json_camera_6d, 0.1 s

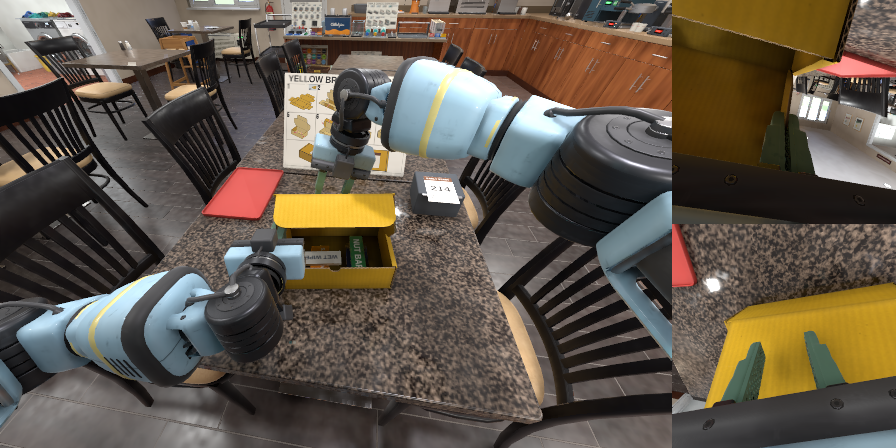R -13 -59 519, -26 69 67, 96 18 20, 42. L -108 9 462, -3 -47 88, -100 3 -1, 2. Base. Head 0 44. Camera 1219, 0 -72 -69
{"right": {"position": [-0.013, -0.059, 0.519], "rotation": [-0.018, -0.700, 0.714, 0.965, 0.176, 0.196], "gripper": 0.042}, "left": {"position": [-0.108, 0.009, 0.462], "rotation": [0.023, 0.880, 0.475, -0.999, 0.033, -0.014], "gripper": 0.002}, "base": [0.000, 0.000, 0.000], "head": [-0.001, 0.767]}

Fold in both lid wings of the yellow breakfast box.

{"right": {"position": [-0.014, -0.052, 0.516], "rotation": [-0.019, -0.700, 0.714, 0.965, 0.175, 0.197], "gripper": 0.042}, "left": {"position": [-0.107, 0.024, 0.467], "rotation": [0.031, 0.819, 0.573, -0.999, 0.043, -0.007], "gripper": 0.000}, "base": [0.000, 0.000, 0.000], "head": [-0.001, 0.768]}
